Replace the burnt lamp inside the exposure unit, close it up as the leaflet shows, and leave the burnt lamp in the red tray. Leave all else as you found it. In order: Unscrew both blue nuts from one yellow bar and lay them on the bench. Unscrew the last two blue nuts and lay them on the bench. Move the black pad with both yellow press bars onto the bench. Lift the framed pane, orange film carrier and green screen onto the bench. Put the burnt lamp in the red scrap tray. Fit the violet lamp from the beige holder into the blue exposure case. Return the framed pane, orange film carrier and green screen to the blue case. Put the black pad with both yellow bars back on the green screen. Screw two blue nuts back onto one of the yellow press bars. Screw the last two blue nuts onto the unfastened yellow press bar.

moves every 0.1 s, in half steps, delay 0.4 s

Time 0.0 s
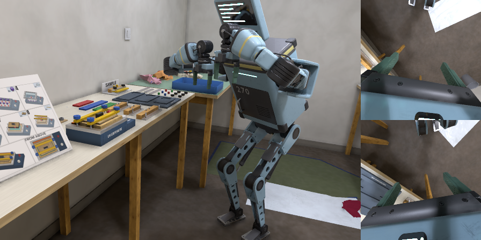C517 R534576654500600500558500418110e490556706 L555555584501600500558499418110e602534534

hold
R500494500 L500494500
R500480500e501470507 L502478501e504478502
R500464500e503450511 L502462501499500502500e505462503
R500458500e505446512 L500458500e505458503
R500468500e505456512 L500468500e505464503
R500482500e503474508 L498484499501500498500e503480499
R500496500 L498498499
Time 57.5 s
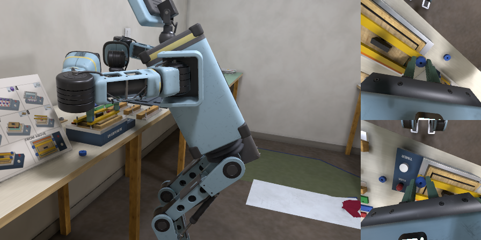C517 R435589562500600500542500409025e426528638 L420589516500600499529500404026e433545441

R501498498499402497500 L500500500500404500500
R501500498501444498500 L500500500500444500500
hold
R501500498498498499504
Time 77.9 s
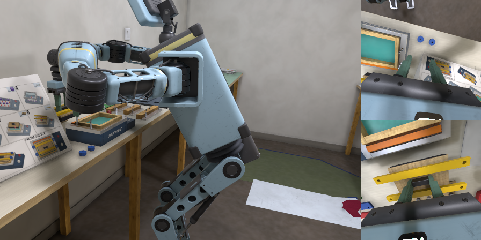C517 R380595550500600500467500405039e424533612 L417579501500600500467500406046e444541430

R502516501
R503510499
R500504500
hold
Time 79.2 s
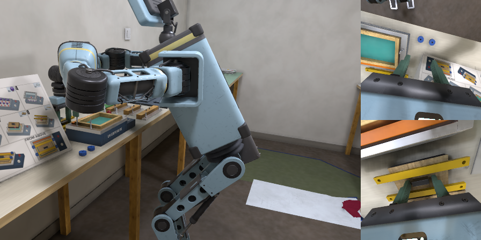C517 R380607550500600500467500405054e423540612 L417579501500600500467500406054e444541430

R526434523500536500500e501452541 L500496500500564500500
R542430540500560500496e505440564 L501496503499576502500
R553436550500578500500 L500496504499582502500
R557448550500588500494 L498498508500584500500
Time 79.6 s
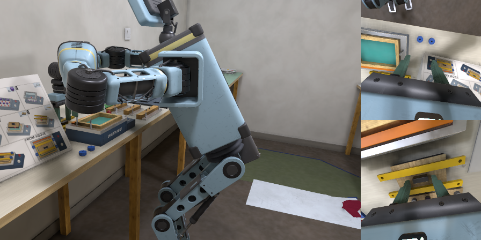C517 R382598551500600500460500408054e423536613 L417579500500600500445500417054e443541430

R556458540500590500500 L499500511498584499500
R552468529500590500500 L498500512499584502500
R551478520501590498500e516468531 L498500512499584502500e490498511
R547484513501590498500e514468521 L498500512500586500500
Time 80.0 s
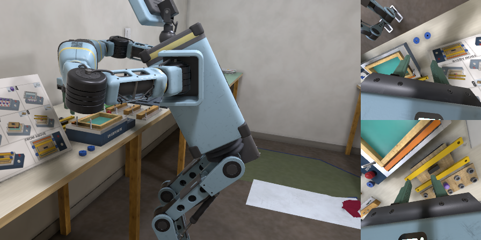C517 R393585561499600500415499447048e425524629 L417578502500600500406500465054e443542431

R544488507500590500500e513468514 L497500514500586500500
R543494504500590500500e512470511 L497502514499584502500
R541496499500590500500e511472506 L497502514499584502500
R540500496500590500500e509476500 L499502515500584500500e490490511
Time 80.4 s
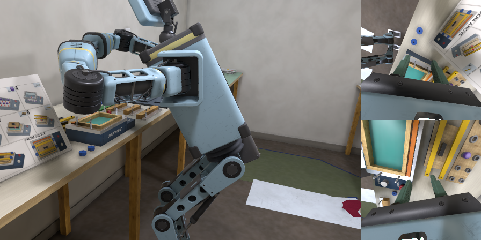C517 R403580565500600500400500504048e429517636 L417578504500600500402500522054e440542433

R541500494500590500500e511472497 L498502517500584500500e490484511
R541502494500590500500e511470492 L497502519499586502500e486492513
R539502493500590500500 L496502521499586502500
R538502493500590500500 L494504529500582500495
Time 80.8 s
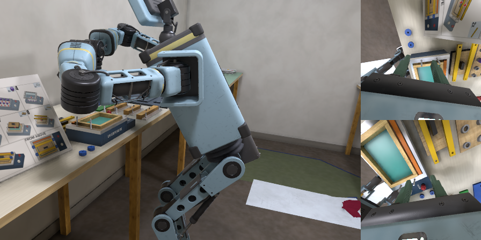C517 R413580564500600500432500573048e431510638 L416579508500600500442500581054e438542436

R537502494500588500500 L493506539500580500500
R534506495500578500500 L494512542500566500500
R526512498500560500500e510476485 L495520536500546500500
R517518498500538500500e505486487 L497524523500526500500
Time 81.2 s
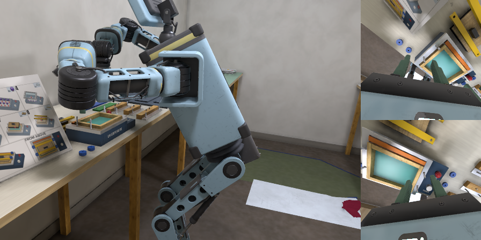C517 R422580563500600500494500600048e434504636 L415580514500600500503500600049e434542440

R507520499 L499522511
R500516500 L499516502500502500497
R500510500500500500500 L500510500500500500497
R500506500
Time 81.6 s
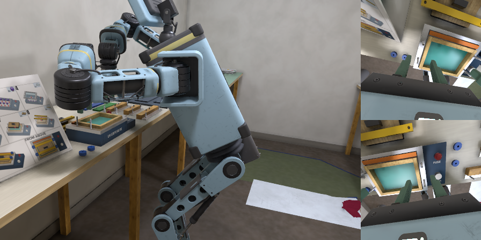C517 R427582562500600500531500595048e435499633 L414583520501600500532500595049e429545446

L501502498
hold
hold
hold
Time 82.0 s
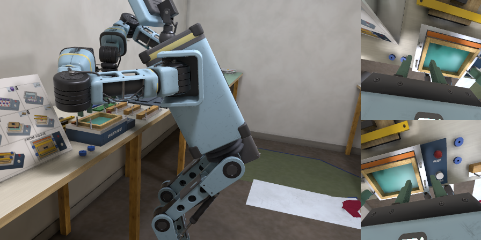C517 R427585562500600500533500595048e435500633 L414586521501600500533500594046e429546447

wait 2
R501522498 L500522500
R501544498 L500544500
R501550498 L498552499e505520494
R501546498 L500550500
R503536499 L500538500
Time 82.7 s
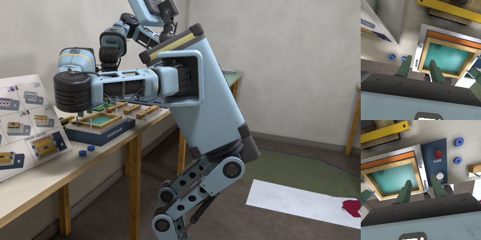C517 R427587562500600500532500595048e434501632 L414588521501600500533500594046e429547446

R502524501 L500524500
R500512500 L499512502
hold
hold
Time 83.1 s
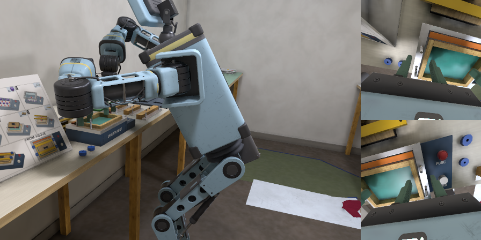C517 R427596562500600500532500595048e431506630 L414597520501600500533500594046e430552445

R500498500500500500481 L500500500500500500484
hold
hold
hold
